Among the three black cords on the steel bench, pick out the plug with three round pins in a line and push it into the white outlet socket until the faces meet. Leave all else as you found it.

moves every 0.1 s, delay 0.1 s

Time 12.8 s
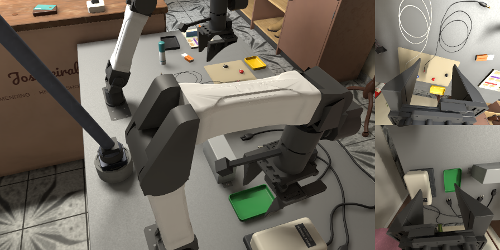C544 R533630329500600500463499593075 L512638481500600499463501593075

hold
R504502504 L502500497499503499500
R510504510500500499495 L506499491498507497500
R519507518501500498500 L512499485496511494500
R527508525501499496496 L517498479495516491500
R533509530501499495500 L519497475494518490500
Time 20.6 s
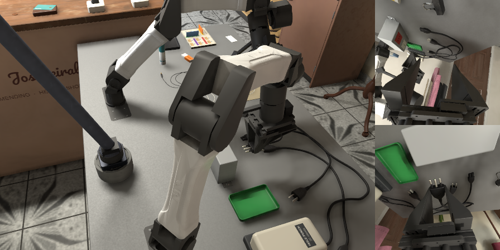C544 R539646380518598505475500597032 L553634431517570430593512535075

R485523500
R492513501
hold
hold
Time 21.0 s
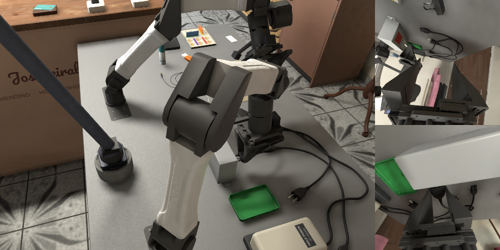C544 R534654379518598504476501597032 L553634431517570430593512535075

hold
hold
R499497501
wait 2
R499497501503499500500
R499496501504499501500
R495497501
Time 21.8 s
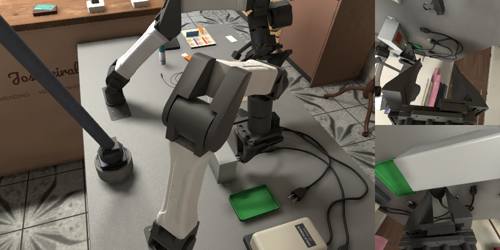C544 R534654379517598505476500597032 L553634431517570430593512535075

R491498501
R486500496500500502500
R479500493499499505500
R465501486495497511500
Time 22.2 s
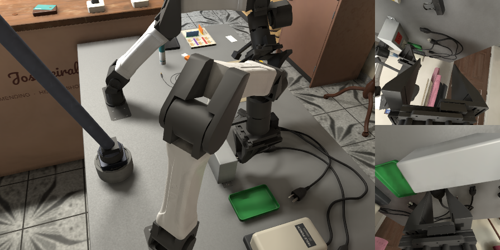C544 R533654379517598506476498597032 L553634431517570430593512535075

R454501479492497516500
R442500471489496522500
R430498463485496528500
R420495455481496534500
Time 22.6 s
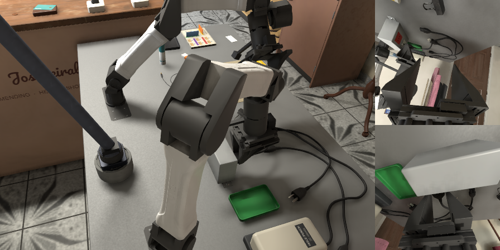C544 R529654378514599506475498597032 L553634431517570430593512535075

R412491449478497539500
R411486449476498546500
R411480450474499553500
R406476447472500556500
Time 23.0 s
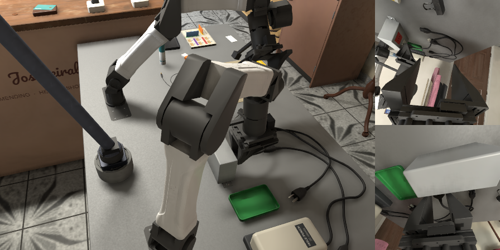C544 R528654378511599505474498597032 L553634431517570430593512535075

R398472443471500555500
R389469437471501553500
R381468432469502553500
R378467432468506553500
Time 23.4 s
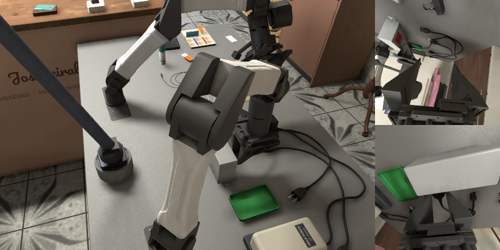C544 R528654378504600502474499597032 L553634431517570430593512535075

R375467431466508554500
R372463429465507557500
R368460425464503560500
R367459422464498562500
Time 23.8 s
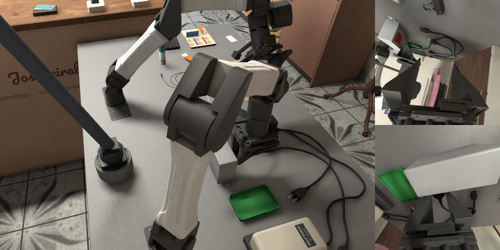C544 R527654378504600503477498597032 L553634431517570430593512535075

R369460421466493562500
R377464424468491558500
R389469429471491552500
R399475436474492546500
R411482444477492540500
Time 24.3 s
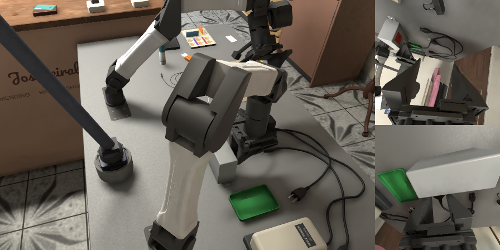C544 R526654377504600503472498596032 L553634431517570430593512535075

R422487451480493534500
R434491459484494528500
R447494468487495522500
R460497477491496516500
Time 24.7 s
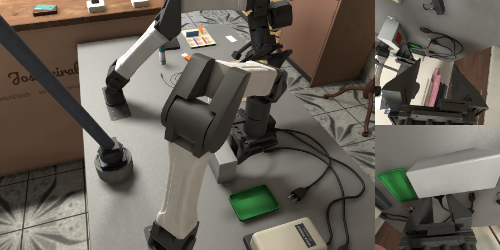C544 R528654378507600504473498596032 L553634431517570430593512535075

R474497486495498510500
R488498496498499504500
R502496505502501498500
R514494512505502492500
R516494513506503492500
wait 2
R505495510504501497500
R499496506503501500521
R499496505502501500500
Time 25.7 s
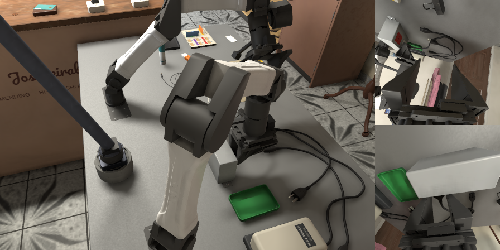C544 R529654378510599504474499597032 L553634431517570430593512535075

R499496505502501500500
hold
R501495504
R503488504
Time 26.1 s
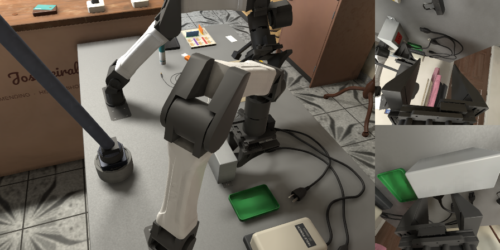C544 R529654378509600504475498597053 L553634431517570430593512535075

R507479505
R512470506
R517465506
R520465504
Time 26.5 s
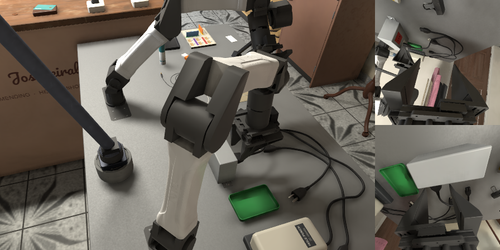C544 R531647379510599506475497597053 L553634431517570430593512535075

R520470502
R516477502
R512484502
R508491502
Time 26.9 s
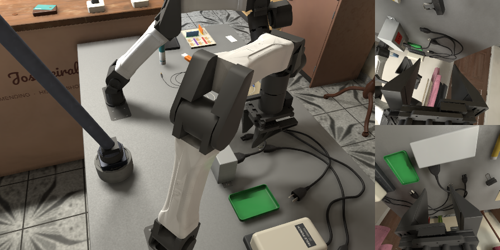C544 R537637380510599506475497597053 L553634431517570430593512535075

hold
hold
hold
hold
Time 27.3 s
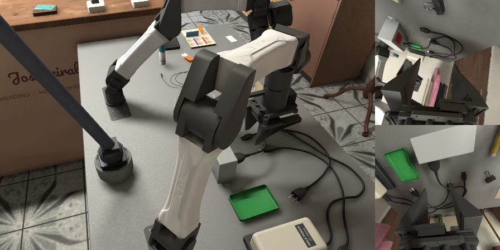C544 R539635381510599506475497597053 L553634431517570430593512535075

hold
hold
hold
hold
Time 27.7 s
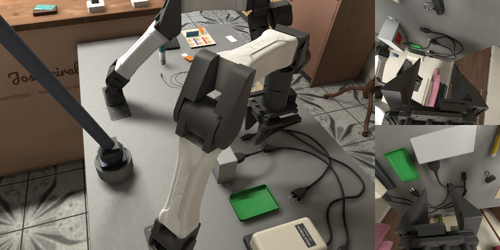C544 R539635381510599506475497597053 L553634431517570430593512535075

hold
hold
hold
hold
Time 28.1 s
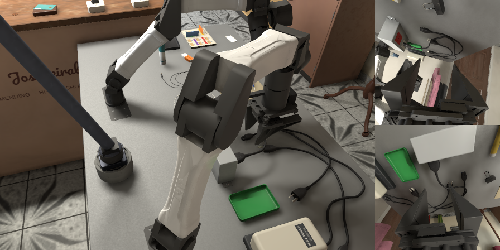C544 R539635381510599506475497597053 L553634431517570430593512535075

done
